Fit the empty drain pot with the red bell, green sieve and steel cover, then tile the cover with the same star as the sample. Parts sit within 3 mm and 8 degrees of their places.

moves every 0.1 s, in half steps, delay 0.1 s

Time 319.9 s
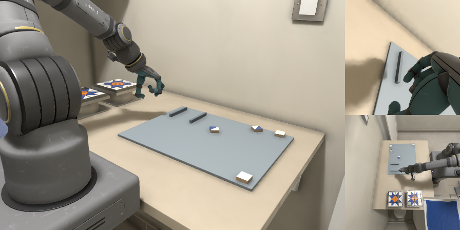C522 R483567457500600500586500552022t513515591i514563592m505536562e421483385

R638506472500518500500
R639506474502518499500
R640508471502518499500
R640508471502518499500
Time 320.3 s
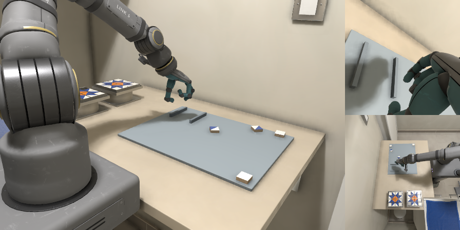C522 R509569452500600500591500541022t513515591i514563592m505536562e437483393

R640510471500516500500
R638512472500516500500
R638514472500518500500
R638516472500518500500
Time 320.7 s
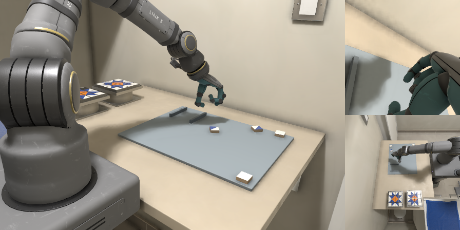C522 R529570447500600500594500533022t513515591i514563592m505536562e449486397

R634518472502518499500
R622522475502516499500
R605524477502514499500
R580526484
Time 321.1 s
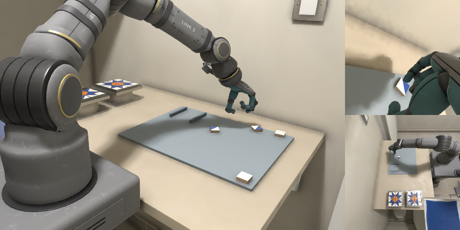C522 R552573443499600500597501523022t513515591i514563592m505536562e464494400

R554524488501506497500
R530518494
hold
R504502498500500500500
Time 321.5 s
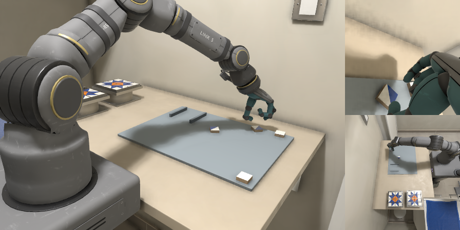C522 R563577440500600500598500519022t513515591i514563592m505536562e472500401

hold
hold
hold
hold
